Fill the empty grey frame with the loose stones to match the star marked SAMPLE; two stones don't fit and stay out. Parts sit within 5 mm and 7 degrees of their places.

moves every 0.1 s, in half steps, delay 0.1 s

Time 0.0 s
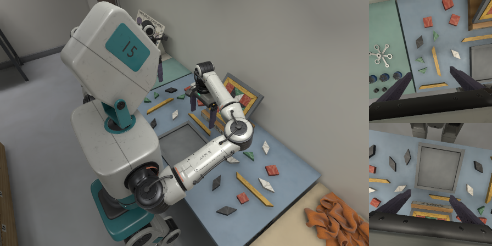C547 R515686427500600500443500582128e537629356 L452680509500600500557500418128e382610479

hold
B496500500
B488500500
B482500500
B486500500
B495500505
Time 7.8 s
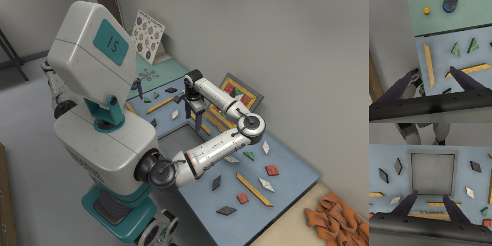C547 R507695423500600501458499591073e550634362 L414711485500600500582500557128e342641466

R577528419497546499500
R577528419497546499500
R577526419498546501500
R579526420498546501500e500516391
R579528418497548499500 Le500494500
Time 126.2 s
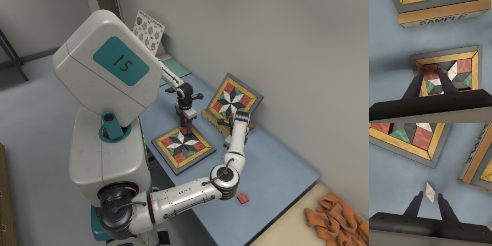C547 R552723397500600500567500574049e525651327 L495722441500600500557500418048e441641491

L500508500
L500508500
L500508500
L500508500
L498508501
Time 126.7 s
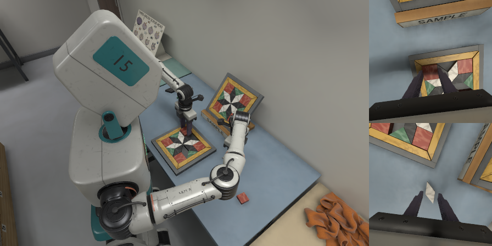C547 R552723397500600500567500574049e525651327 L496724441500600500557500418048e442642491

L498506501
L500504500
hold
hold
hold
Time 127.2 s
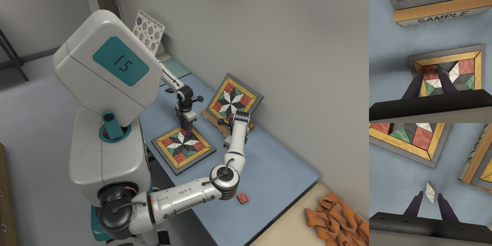C547 R552723397500600500567500574049e525651327 L496726441500600500557500418048e442642491

R500512500501498502500 L500500500500500500510
R498524501 L500500500500500500506
R498526501
R500522500
R500514500
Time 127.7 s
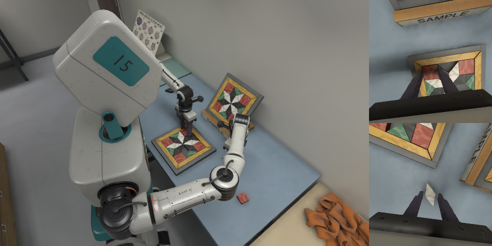C547 R552728397499600500566501575049e525653328 L496726441500600500557500418058e442642491

R500508500500500500481 L500498500
L500488500
L499476503
L499472515
L498472532500500500494
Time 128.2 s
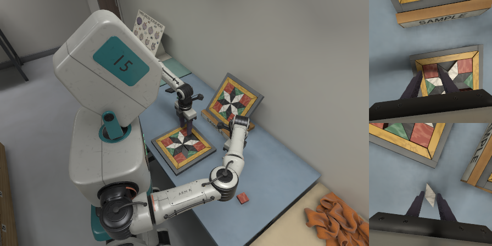C547 R552730397499600500566500575042e525654328 L496723441500600500557500418054e442642491

L497478556e457494510
L495486575500502500500
R500500500500500500494 L495492594
R500498500 L495496607500502500500
R500482500 L494498611500504500500
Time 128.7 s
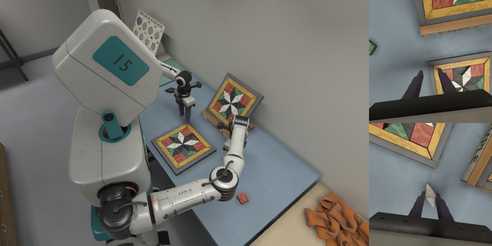C547 R552730397500600500566500575034e525654328 L494718461500600499556499417048e429642494

R496466501 L493500614
R482456502500508500500 L493502614503502501500
R465456507500520500500 L494502611
R440466511500532500500 L494500611504502499500
R419478516500542500500 L494500611504504499500
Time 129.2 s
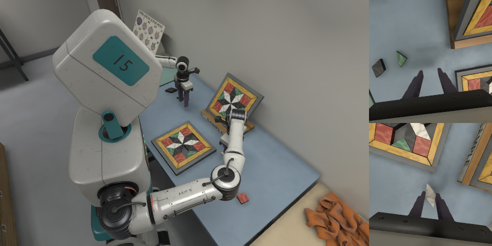C547 R546720398500600500574500567034e526649326 L492718492500600499554499416048e418646495

R397488520500552500500 L494504599e506494498
R384494525499558503500 L497506583502502499500
R380498524499562503500 L499510563502502499500
R380500524501562502500 L498516545
R394502522501556502500 L500516527
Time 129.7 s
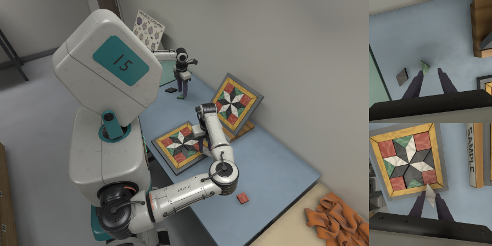C547 R516718404500600500598500521034e525646329 L491720515500600499552499414048e418645495

R411506516501548502500 L500516515
R433510513500536500500 L500514506
R452512509500526500500 L499510504
R470512505501516502500 L501506502
R484512503501508502500
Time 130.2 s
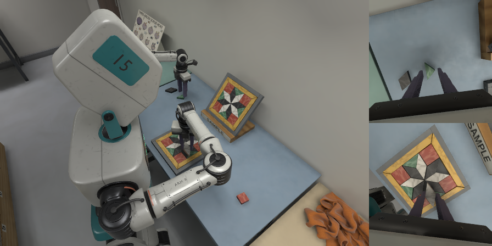C547 R497720408501600500599499487034e521646337 L491723518500600500552500414048e420646495

R492508502
R496506501500502500500
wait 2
R500500500
hold
L500502500
hold
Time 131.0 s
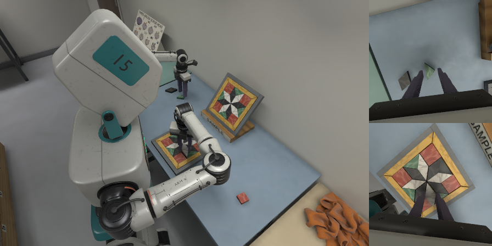C547 R494722408500600500598500482034e520648338 L491724518500600500552500414048e420646495

L500500500
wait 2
R500502500
R498506501
R498508501
R500508500
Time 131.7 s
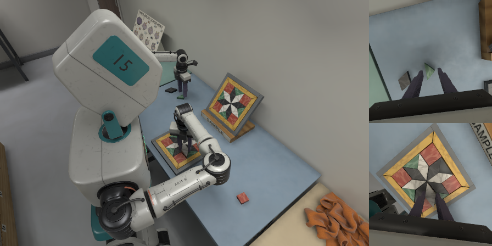C547 R494723408500600500598500482034e520648338 L491724518500600500552500414048e420646495

R500508500
R500508500
R500508500
R498508501
R498506501
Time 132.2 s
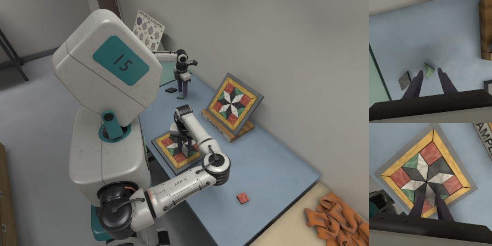C547 R494725408500600500598500482034e520649338 L491724518500600500552500414048e420646495

hold
hold
R500500500
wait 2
R500500500500500500510 L497512499
R500500500500500500506 L495522497
L496526499
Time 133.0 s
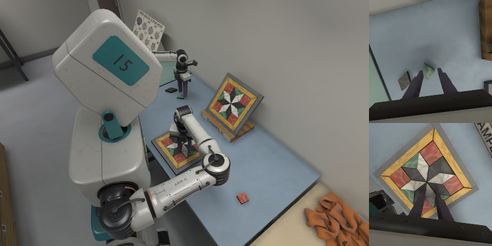C547 R494726408500600500598500482034e520650338 L491725518500600500552500414048e420646495

L497522499
L500514500
R500498500 L500508500500500500481
R500486500
R501474497
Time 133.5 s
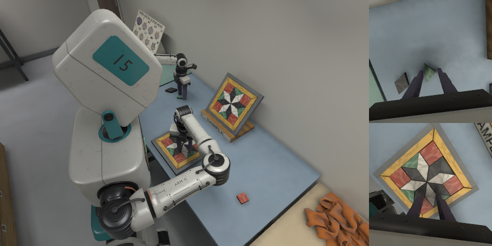C547 R494726408500600500598500482040e520650338 L490729518500600500552500414048e420647495

R507466483
R514462466500500500540
R521462443500500500540
R530468423500500500540 L500498500500500500495
R538474404498500501540
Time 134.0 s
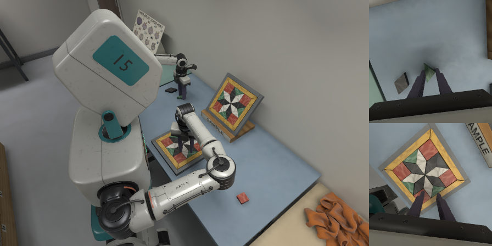C547 R497717401500600501598500482040e524645330 L490730518500600500552500414033e420647495

R542478390498500501540 L500496500
R543478385498500501527 L500482500
R543474387 L501466497
R539470399 L503458484500506500500
R531468414e489482407 L504458467500516500500
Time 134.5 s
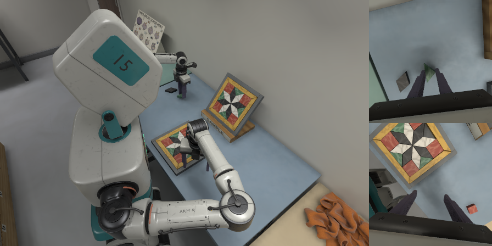C547 R507710375500600501598500482090e529641299 L490727518500600500552500414033e419647495

R523474436e487484435 L509466444500528500500
R517482455e490492455 L512478427501536502500
R512488473 L517490408501544502500
R508492485 L519496395498552501500
R504496492 L518498391498554501500e523490499
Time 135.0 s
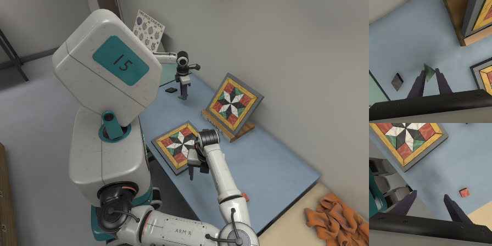C547 R515703356500600501598500482090e527638282 L493718501500600501525501403033e418646495

R501500496 L517500389498554501500e531486498
L519500389498554501500e541488497
L519500389498552501500e545486496
L519498391497552499500
L519498391498554501500
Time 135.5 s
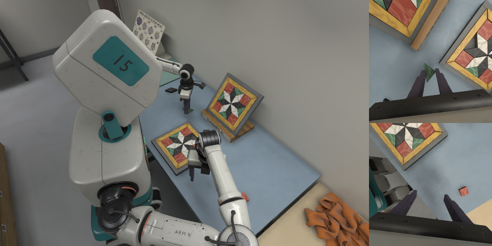C547 R515703355500600500598500482090e526638281 L498718470500600501474501404033e428642494

L519500389498554501500
L519500391498552501500
L515504405498546501500e572484475
L514506420497540499500
R500500500 L512510439497530499500
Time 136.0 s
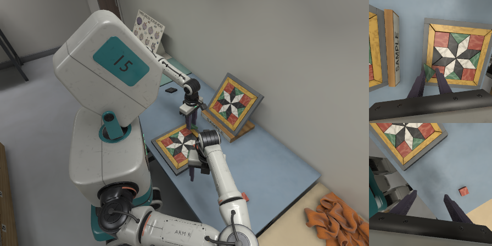C547 R515703355500600500598500482090e526638281 L503718441499600501431500428033e448638489

L507514458500520500500
L506512473499512498500
L503510484497508499500
L500508494
L501506497
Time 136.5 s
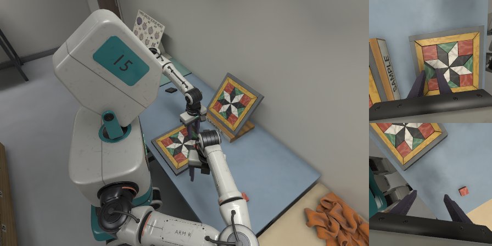C547 R515703355500600500598500482090e526638281 L505721430500600500418500442033e456639485

hold
L501502502
hold
hold
hold
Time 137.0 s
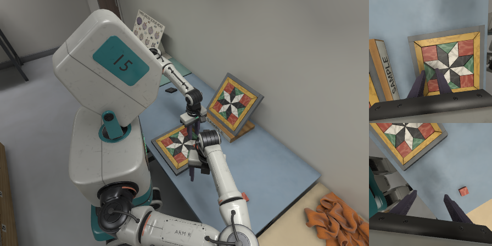C547 R515703355500600500598500482090e526638281 L505722430500600500418500443033e457639485

L500500500
L500502500
L501506502
L503508501
L500508500
L499508498
L500508500
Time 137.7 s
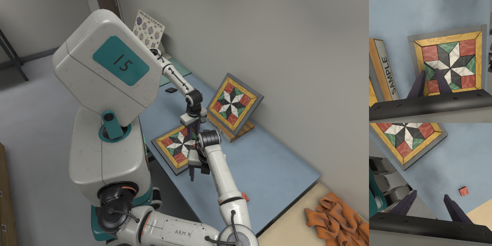C547 R515703355500600500598500482090e526638281 L506724430500600500418500442033e457640485

L500508500
L500506500
L500504500
hold
hold
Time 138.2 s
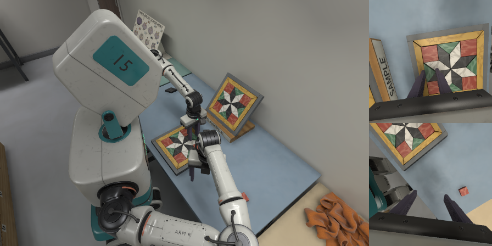C547 R515703355500600500598500482090e526638281 L506726430500600499418500442033e457641485

L500500500
hold
hold
L500500500500500500510
L500500500500500500507
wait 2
L500494500
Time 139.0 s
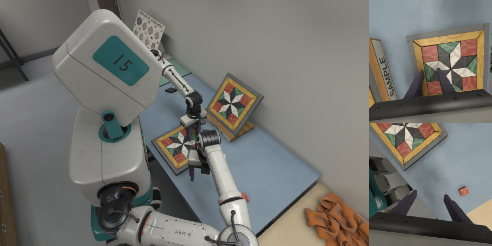C547 R515703355500600500598500482090e526638281 L506726430500600500418500442043e457641485

L500480500
L494468502
L485462505
L471460507500500500540
L459460511500500500540e461480515
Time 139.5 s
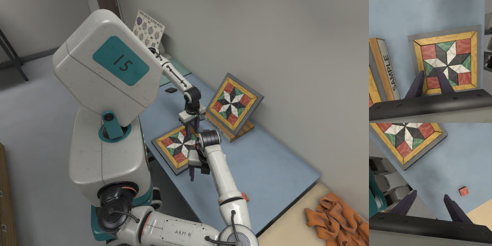C547 R515703355500600500598500482090e526638281 L503718430501600500418500442040e455639486

L446444515501500502540
L436416516501500502540
L436406516501500502525
L442414515
L454432513
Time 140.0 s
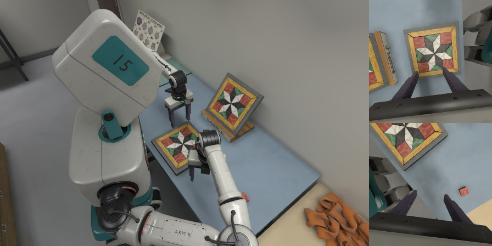C547 R515703355500600500598500482090e526638281 L489701434501600500418501442080e439633491

L465450509
L477466505
L487480504
L494490502
L498496501
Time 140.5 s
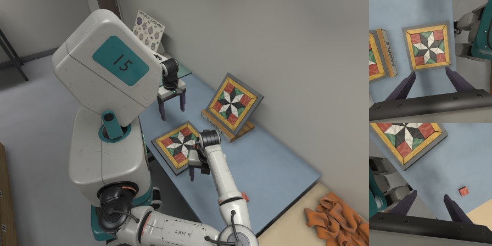C547 R515703355500600500598500482090e526638281 L480688436500600500418500442099e431632492

L500498500
hold
hold
L500500500
hold
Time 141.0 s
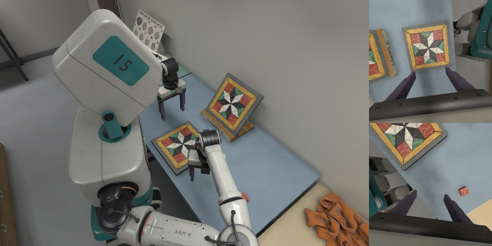C547 R515703355500600500598500482090e526638281 L480687436500600500418500442099e431632492

hold
hold
hold
hold
hold
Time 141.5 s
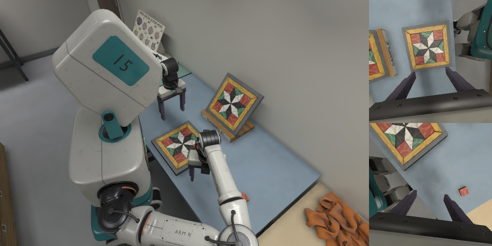C547 R515703355500600500598500482090e526638281 L480687436500600500418500442099e431632492

done
